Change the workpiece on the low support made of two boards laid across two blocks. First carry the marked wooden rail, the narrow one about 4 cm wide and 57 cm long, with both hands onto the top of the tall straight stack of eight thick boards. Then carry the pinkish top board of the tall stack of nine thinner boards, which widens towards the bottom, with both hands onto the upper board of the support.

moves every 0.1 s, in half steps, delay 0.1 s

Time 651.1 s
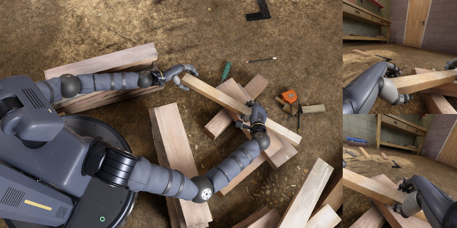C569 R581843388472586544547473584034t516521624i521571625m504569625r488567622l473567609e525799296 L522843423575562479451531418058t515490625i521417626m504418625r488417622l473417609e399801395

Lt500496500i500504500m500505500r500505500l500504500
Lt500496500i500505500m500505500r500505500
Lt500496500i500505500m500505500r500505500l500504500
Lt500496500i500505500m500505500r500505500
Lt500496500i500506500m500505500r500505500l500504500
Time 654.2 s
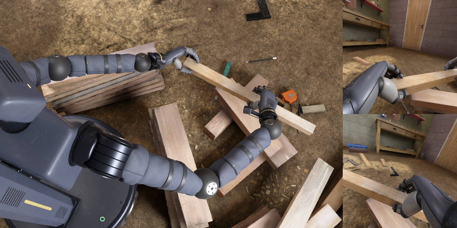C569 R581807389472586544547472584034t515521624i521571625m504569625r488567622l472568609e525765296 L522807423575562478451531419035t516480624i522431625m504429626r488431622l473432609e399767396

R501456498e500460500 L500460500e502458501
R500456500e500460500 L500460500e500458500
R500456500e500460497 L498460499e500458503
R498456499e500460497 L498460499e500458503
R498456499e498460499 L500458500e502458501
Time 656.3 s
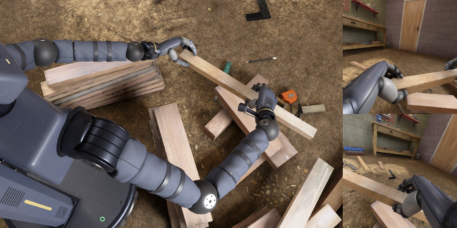C569 R572787379476586546553472580034t515521624i521571625m504569625r488567622l472568609e519742280 L516786418573562473445531423035t515480624i522432625m504429626r488431622l473432609e392745399

R424510423500524500500 L465512473499526502500
R422510424500526500500 L469512474499526502500
R420508427503526500500t498533489i499483496 L474512475499526502500
R421508429503526500500 L475512474499528502500t502466489i498513497m501514495r500507498l501501500
R423510427500526500500 L479510469500528500500
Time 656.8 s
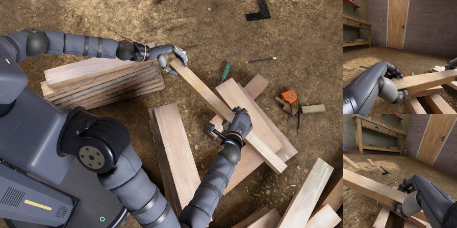C569 R551790359488585551571472565034t515521624i521571625m504569625r488568622l472568609e500739252 L507790410565563456428531438035t515480624i522432625m504429626r488431622l473432609e385741407

R424510426500528500500 L481512466499528502500e505492504
R424510426500526500500 L481514463500526503500e504496501
R423512427500524500500 L481514460502524501500e506494502
R424516429501524498500 L481516458500524500500
R426520430500522497500 L479520454499522502500
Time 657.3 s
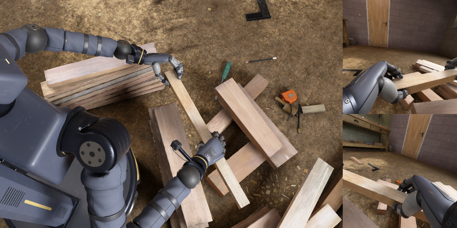C569 R531794338501585552585472544034t515521624i520571626m504569625r488568622l472568609e457746244 L501794399551562441414531459035t515480624i521432625m504429626r487432622l473432609e385739408

R427528431500520500500 L476530451500520503500
R435536438500516500500e429454488 L473538454502516501500
R453544453500508500500e473464482 L476546464502508501500
R472546471499502502500t498525493i500486497m500494498l500499500e503482487 L478548476502502501500t502474493i499510497m500511496r501506498
R488538487t499509498i500495499m500498499r500499500e511498496 L488538490t500491499i500503500m500504499r500502499l500501500
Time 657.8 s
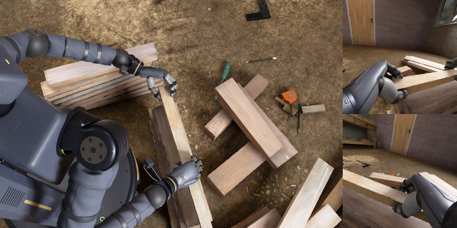C569 R513803321510585551591472529034t515521624i520571626m504569625r488568622l472568609e433736241 L494803386540562433409531474035t515480625i521432625m504429626r487432622l473432609e385743405

R495528496t500499500i500501500m500501500r500501500l500501500e510506501 L496528499t500501500i500499500m500499500r500499500l500499500
R500514500t500498500i500502500m500502500r500502500l500502500e506506502 L499516502t500502500i500497500m501498500r500497500l500497500
Rt500498500i500504500m500504500r500504500l500504500e500502500 Lt500502500i500496500m501496500r500496500l500496500
Rt500497500i500504500m500505500r500505500l500505500 L500504500t499503500i499495500m500496500r500496500l500495500
Rt499490500i500511500m500511500r500514500l500514500 Lt499509499i499486500m500489499r500488500l501489500
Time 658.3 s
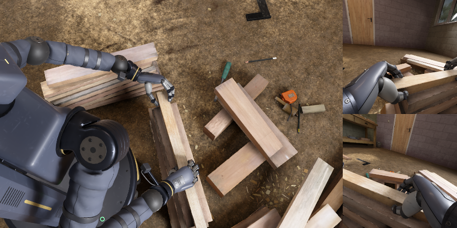C569 R512810319509585551591472530040t516517624i520574626m504572625r488570622l472570609e435736241 L492809385540562433409531474040t516483625i522429625m504426626r487429622l473430609e386746401

Rt500486500i500513500m500515500r500516500l500519500 Lt500512499i499478499m500486499r500483500l500483500
Rt500490500r500513500 Li499481499m500489499r501487500
Rr500507500 Lt500505500i500493500m500495500r501493500
Li500502501l500497499
Rt500501500i501500500
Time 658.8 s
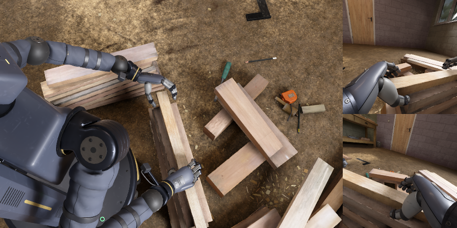C569 R512810319509586551591472530068t515505624i520588626m504588625r487587622l472591609e435736241 L492810385540563433408531474071t515495624i521407625m504412625r488412622l473411609e386746401

Rt500501500 L503498500t500499500
hold
L500498500
hold
hold
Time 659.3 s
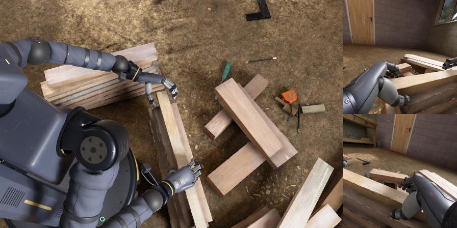C569 R512810319509586551591472530067t515505624i521588626m504588625r487588622l472591609e435736241 L493809385540563433408531474068t515495624i521411626m504411626r488412622l473411609e386746401

R499486504 L500486500
R497468510 L500470500
R493446518e477488502 L500450500
R491432526502498501500e483482496 L494436500498498499500
R484434541508492509500e515480482 L475434508498492499500
